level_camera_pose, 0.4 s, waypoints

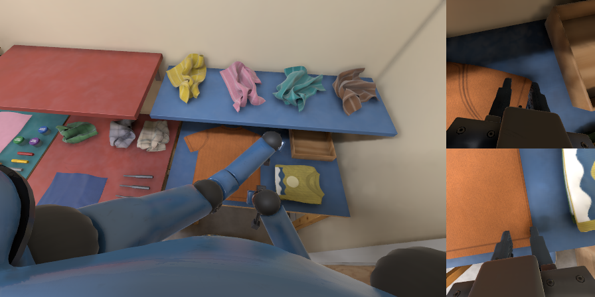R 137 767 234, 3 93 37, 99 0 -10, 30. L 243 765 493, 29 82 50, 86 0 -51, 30. Base. Camera 1601, 0 86 52, 100 0 0
R534692309503593537599500490030 L561691373529582550586500449030 B500500500

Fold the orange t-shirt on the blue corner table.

R534693309 L559692373
